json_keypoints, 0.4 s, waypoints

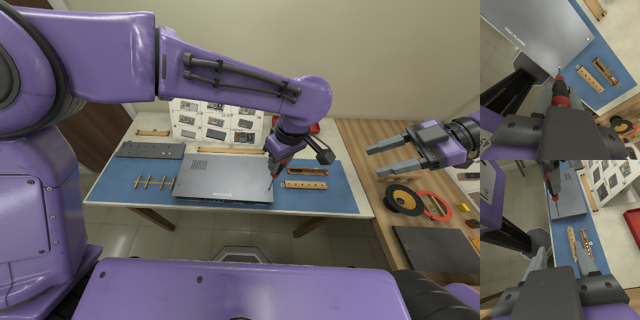R 361 -332 258, 2 71 -71, 100 -3 0, 55. L 370 -96 209, 0 0 -100, 53 -85 0, 30. Base. Head 2 55. Camera 121 2 589, 57 2 -82, 4 -100 0
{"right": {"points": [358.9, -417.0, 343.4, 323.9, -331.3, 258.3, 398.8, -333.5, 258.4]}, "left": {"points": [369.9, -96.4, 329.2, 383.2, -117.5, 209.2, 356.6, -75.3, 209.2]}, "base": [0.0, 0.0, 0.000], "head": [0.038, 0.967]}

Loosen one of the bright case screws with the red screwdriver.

{"right": {"points": [359.2, -417.0, 343.1, 324.2, -331.3, 258.0, 399.1, -333.4, 258.0]}, "left": {"points": [367.4, -98.4, 329.7, 361.7, -106.4, 209.7, 373.3, -90.2, 209.7]}}
